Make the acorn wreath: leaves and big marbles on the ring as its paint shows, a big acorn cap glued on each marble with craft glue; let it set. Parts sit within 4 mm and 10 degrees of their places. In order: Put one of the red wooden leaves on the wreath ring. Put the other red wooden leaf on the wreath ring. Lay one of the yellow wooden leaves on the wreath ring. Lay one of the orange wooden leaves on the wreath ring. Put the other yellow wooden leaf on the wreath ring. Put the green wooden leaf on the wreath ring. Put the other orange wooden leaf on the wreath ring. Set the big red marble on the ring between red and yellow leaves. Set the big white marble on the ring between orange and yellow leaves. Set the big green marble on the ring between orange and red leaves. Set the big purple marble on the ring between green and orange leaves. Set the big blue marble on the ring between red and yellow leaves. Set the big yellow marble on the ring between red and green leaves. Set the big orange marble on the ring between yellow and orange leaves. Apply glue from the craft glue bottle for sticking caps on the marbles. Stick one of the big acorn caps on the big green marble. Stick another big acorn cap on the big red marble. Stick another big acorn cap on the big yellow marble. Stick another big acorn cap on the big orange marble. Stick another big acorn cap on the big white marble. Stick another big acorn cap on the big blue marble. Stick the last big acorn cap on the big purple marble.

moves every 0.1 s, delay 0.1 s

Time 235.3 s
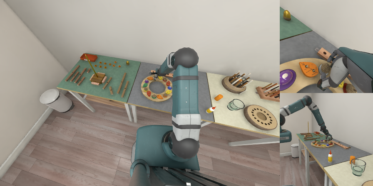C558 R540687418483598504522499598028t516517607i516576608m506543573e547566333

hold
R500493501
R499487502499500500500
R496488508
R493495513500499500500
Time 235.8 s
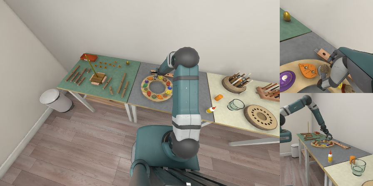C558 R540684418483599504521500598028t516517607i516576608m506543574e547565332

R495501512
R498502508500500500500
R501502504
R502501502
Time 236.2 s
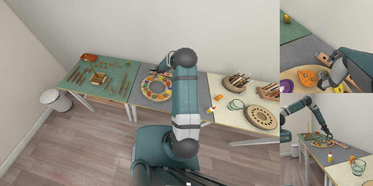C558 R538684422483598503521500598028t516517607i516576608m506543574e546567333

R503500502
R504498502500501500500
R505498502
R504498502
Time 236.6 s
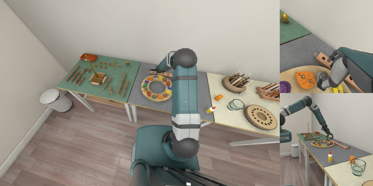C558 R539684424483598503521500598028t516517607i516576608m506543574e546567333

hold
hold
R499498499
R498496498
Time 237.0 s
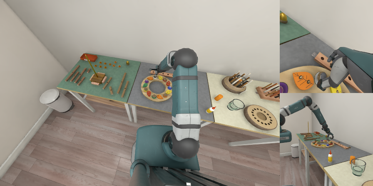C558 R540683424483599503522500598028t516517607i516576608m506543574e547567333

R498495494
R499495490
R501497486
R502499486
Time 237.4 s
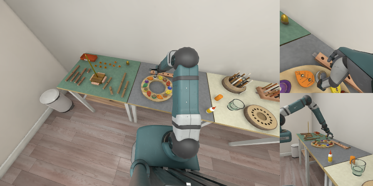C558 R540682422483598504522500598028t516517607i516576608m506543574e547565332

R501501490
hold
hold
hold
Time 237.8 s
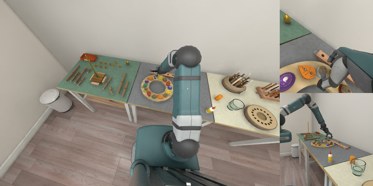C558 R540681418483598504522500598028t516517607i516576608m506543574e547563330

R505494501500501500500
R513490502501503501500
R526490504501507502500
R538496507501510502500
R547500509501512503500
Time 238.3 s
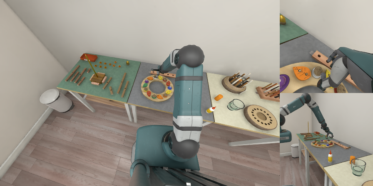C558 R545678419482598505527500596028t516517607i516576608m506543574e549561329

R552503509501513503500
R554504509502513503500
R555505509502513503500
R554506508502513503500
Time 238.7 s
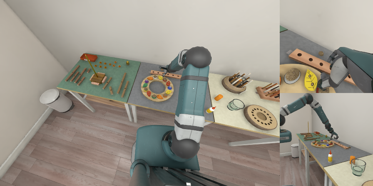C558 R565679423479597510543500590028t516517607i516576608m506543574e558564331

R554506508502513503500
R555506508502512502500
R555506509502512502500
R554506509502512502500
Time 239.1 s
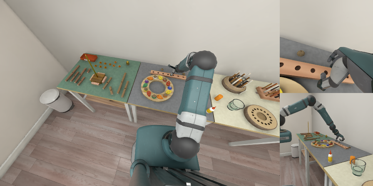C558 R587682427477596517559500581028t516517607i516576608m506543574e567570332

R553506508502511502500
R549506507503510502500
R542507506502509502500
R530507504502506501500
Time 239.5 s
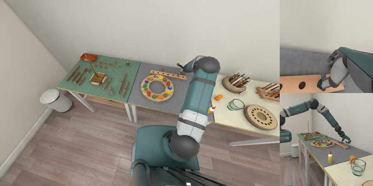C558 R608684431477595523571500570028t516517607i516576608m506543574e576578334

R519507502501504501500
R509504500501502500500
hold
hold
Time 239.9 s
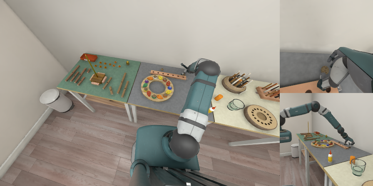C558 R617687432477594526576500565028t516517607i516576608m506543574e580583334

hold
R507503505
R513506510500501500500
R512512509
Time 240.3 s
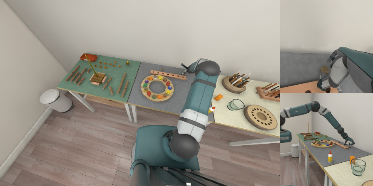C558 R618687433478594526576500565028t516517607i516576608m506543574e581584335

R508515505
R507511505
R509504507500501500500
R511501508
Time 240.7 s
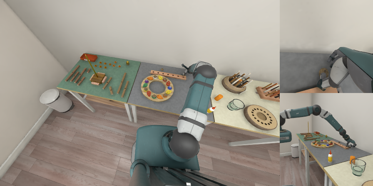C558 R622692436478594526576500565028t516517607i516576608m506543574e583592337

R511501509t499500500
R511501509501501500500
R511501509
R511501508500501500500
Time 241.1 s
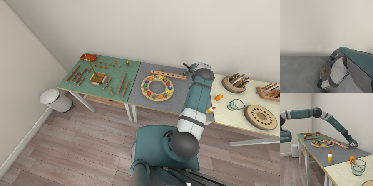C558 R626692440478594526577500563028t516517607i516576608m506543574e584597337

R508500506
R501496500
R493492494
R489490491501499499500
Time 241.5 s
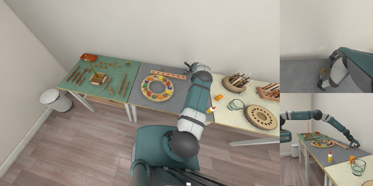C558 R629692441478594526578501563028t516517607i516576608m506543574e585601337

R489491492
R493495495500499500500t501500500
hold
hold
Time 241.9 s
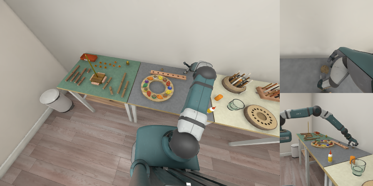C558 R625688438478594527577499564028t516517607i516576608m506543574e584593336

hold
R503504503
R506508505
R505511505
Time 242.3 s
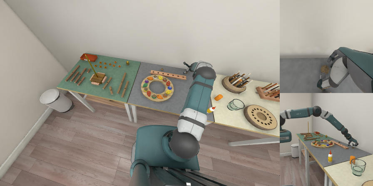C558 R626689439478594526577500564028t516517607i516576608m506543574e584594337

R503511502500500500500t500505500i500495500
R501510501t500506500
R501509500i500495500
R500506500i501495500
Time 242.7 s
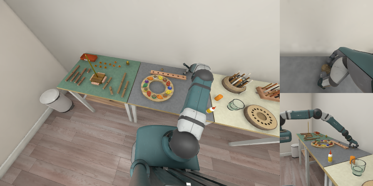C558 R627694440478594526577500564021t516522607i517572608m506543574e584599338

Ri501495500
R500500500i501495500
Rt500496500i501495500
Ri501495500
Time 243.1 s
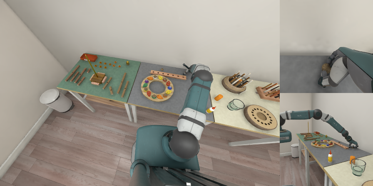C558 R627694440479594526577500564017t516523607i518567608m506543574e585600338

Rt500496500i500495500
Ri500495500
Ri500495500
Rt500502499i500499499
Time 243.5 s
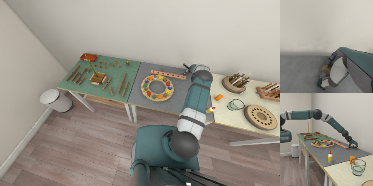C558 R627694440479594526577500564019t516519607i518561608m506543574e585600338

Rt500504499i500499498m500500497
hold
Rt500504499i501496498m500500497
R500499500m500500497
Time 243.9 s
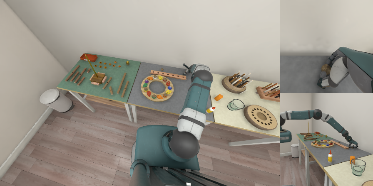C558 R627694440479594526577500564018t517521607i518563608m506543572e585600338

R500495499m500500497
R498489498m500500497
R492482492m500500497
R483480483
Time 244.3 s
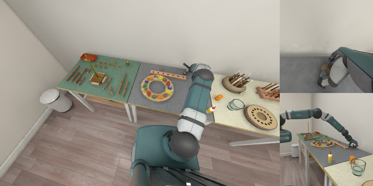C558 R626692439479594527577500564017t517521607i518563608m506543568e584598337

R473482473500498500500
R465486466500497500500
R461491462499497500500m500501499
R460494461499497501500
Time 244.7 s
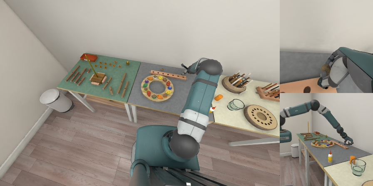C558 R615685428478594527575499566017t517521607i518563608m506543566e580581333

R459496461499496501500
R459496461499496500500
R459497461499496500500
R458497461499496500500
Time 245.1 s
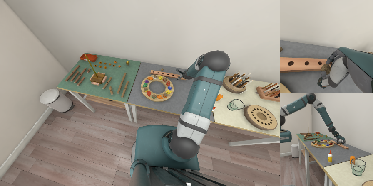C558 R598683411477594525572499569018t517521607i518563608m506544566e574566327

R458497461499495500500
R459497462500495500500
R462498465500495500500
R466500469499495501500
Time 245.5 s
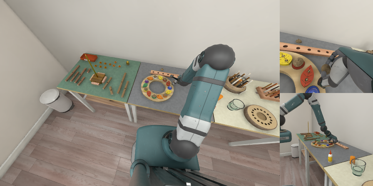C558 R582681395475594524567499574018t517521607i518563608m506544566e567556321

R475502478
R484504487499498501500
R492504495
R496502498500499500500
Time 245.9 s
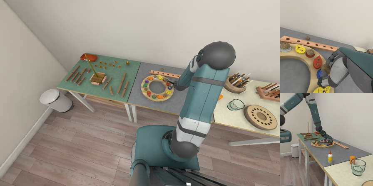C558 R573682387474594522564500577018t517522607i518563608m506544566e563552319

hold
hold
R500504500
R500507500
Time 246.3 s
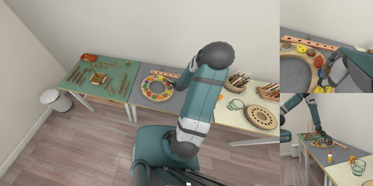C558 R573683386474594522564500577018t517522607i518563608m506544566e563553319

R500508500
R500507500
R500507500
R500505500t499502499i501496498
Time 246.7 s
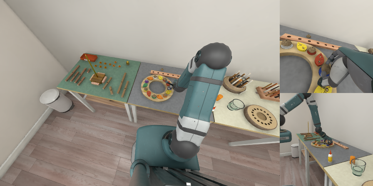C558 R573686386474594522564500577018t517522607i518563608m506544566e563555321

Rt500501500i500499500
Rt500499500i500501500
Rt500496500i500504500
R500501500t499494501i500506500
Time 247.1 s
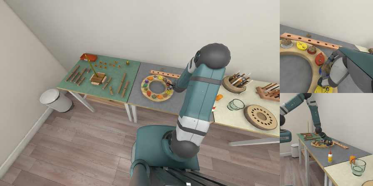C558 R573687386474594522564500577018t517521607i518564609m506544566e563556322

Rt498491505i498514500m500499504
Rt499496501i498512499m500500506
Rt499500499m500500506
Rt500502497m500500505
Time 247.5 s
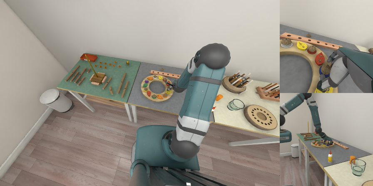C558 R573687386474594522564500577032t516514610i516577608m506544570e563556322

R499500499
R499500498
hold
hold
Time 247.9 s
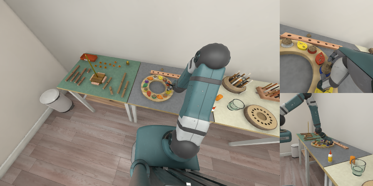C558 R572687386473594522564500577031t516515607i516579608m506544574e563556322

hold
R500493500
R500487502
R500488509500499500500
R500494515
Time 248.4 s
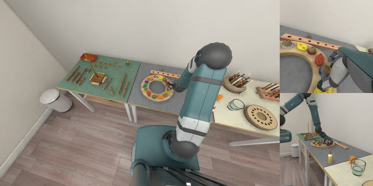C558 R572684386473594522564500577031t516515607i516579608m506544574e563554320

R501499517500499500500
R501501514
R502503507
R503503502
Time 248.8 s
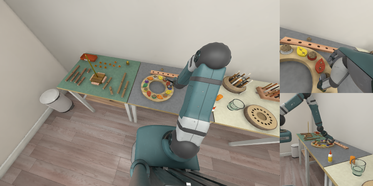C558 R573683392473594521563500578031t516515607i516579608m506544574e562555321

R504501500
R504499499500501500500
R504498498
R504498498500501500500
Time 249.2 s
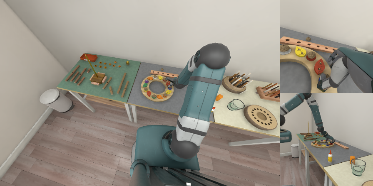C558 R574684393474594522563500578031t516515607i516579608m506544574e563555322

R504498499500501500500
R504498499
hold
hold
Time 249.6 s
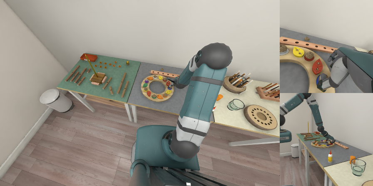C558 R576683392474594522564500577031t516515607i516579608m506544574e564555321

R499499500
R497497501
R496495500
R496494497500499500500
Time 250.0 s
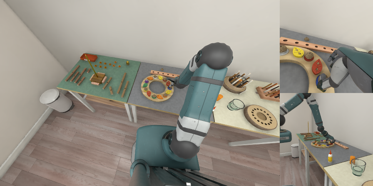C558 R575682392474594522564500577031t516515607i516579608m506544574e563554321

R496496491
R495499485
R494501485
R495501488
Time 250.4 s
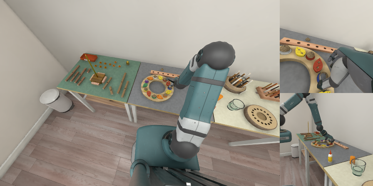C558 R574681389474594522563500577031t516515607i516579608m506544574e562552319

R497501493
hold
R500500500
hold
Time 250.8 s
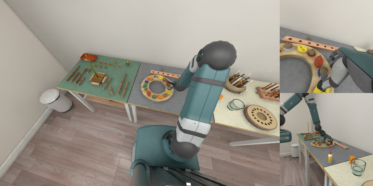C558 R572681385474594522563500577031t516515607i516579608m506544574e562551318

R500499501
R499494505
R498489511
R496490524501499501500
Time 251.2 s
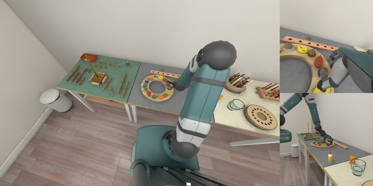C558 R572680386473594522563500577031t516515607i516579608m506544574e562551317

R494494537502499502500
R492499547502499502500
R491501550502499502500i500499500
R490502551503499502500t500502500i500497499m500500499
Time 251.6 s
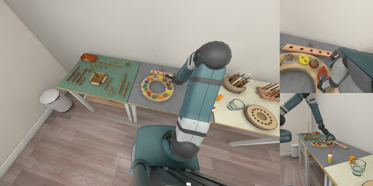C558 R570678400471593523562500578031t516515607i516579608m506544574e560553321

R490503552503500503500t500501500i500499500m500500501
R491504552503500503500t500502500i500498500m500500499
R491504551503500503500t500499500i500500501m500500501
R491505551503500503500t500501499
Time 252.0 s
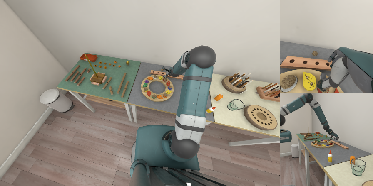C558 R566679421468591525562500579029t516517607i516577607m506544574e559563330

R492506550
R493509545502500502500
R494512538502501502500
R496514524502501502500
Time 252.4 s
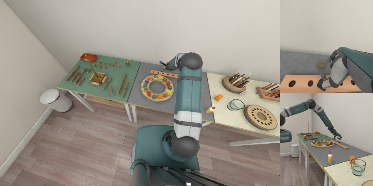C558 R562681442465589527562500579028t516518606i516577608m506544574e557576338

R498513511
R500508503
hold
hold
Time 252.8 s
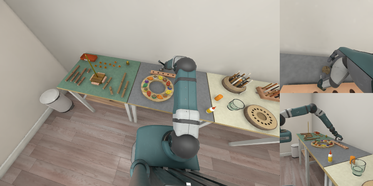C558 R560686448463588529562500578028t516518606i516577608m506544574e557585342

hold
hold
R506503507500501500500
R511506513
